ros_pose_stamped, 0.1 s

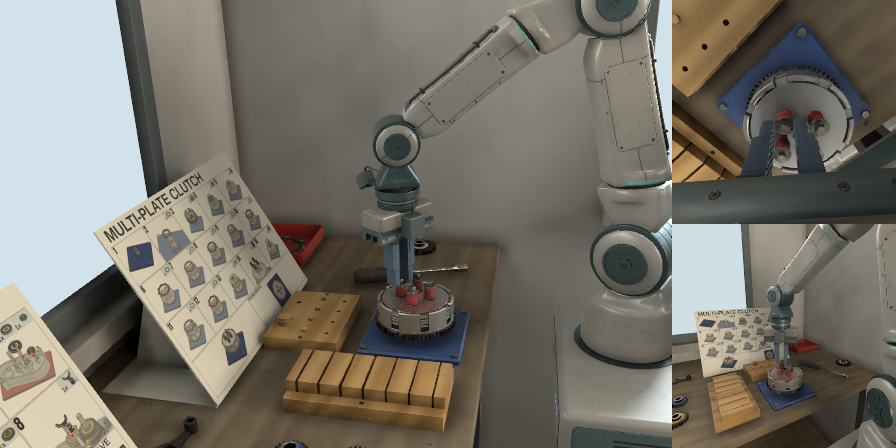R 422 67 929, -1 0 -100, -60 -80 1, 18. Base. Camera 230 1056 1402, 27 -90 -35, -96 -26 -6
pose: {position: {x: 0.4215, y: 0.0674, z: 0.9288}, orientation: {x: 0.948, y: -0.318, z: -0.004, w: 0.002}}
gripper: {position: 0.0178}
base: {forward: 0.0000, left: 0.0000, turn_left: 0.000}

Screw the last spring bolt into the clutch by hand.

pose: {position: {x: 0.4215, y: 0.0665, z: 0.9286}, orientation: {x: 0.998, y: -0.066, z: -0.004, w: 0.003}}
base: {forward: -0.0001, left: 0.0000, turn_left: 0.000}
